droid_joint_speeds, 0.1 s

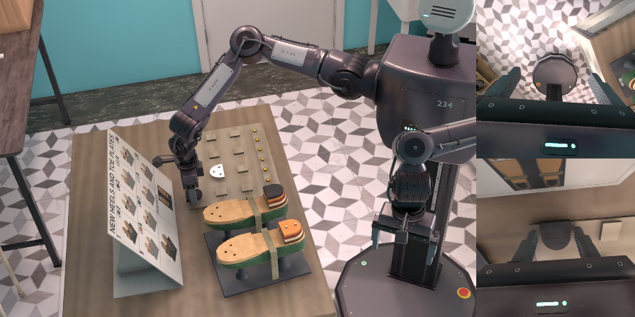R joints 0 102 -37 80 -55 18 -42, 308 -648 851, 0 0 -100, -83 -56 0, 59. L joints 130 9 -118 83 -75 42 160, 511 34 1109, 0 0 -100, 0 -100 0, 110. Torso joints 730. Base. Camera 1447 171 2241, -64 -36 -67, -43 90 -8

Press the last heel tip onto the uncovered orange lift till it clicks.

[0.00, 0.00, 0.00, 0.00, 0.00, 0.00, 0.00, 0.69, 0.00, 0.00, 0.00, 0.00, 0.00, 0.00, 0.00, 0.00, 0.000, 0.000, 0.000, 0.00]
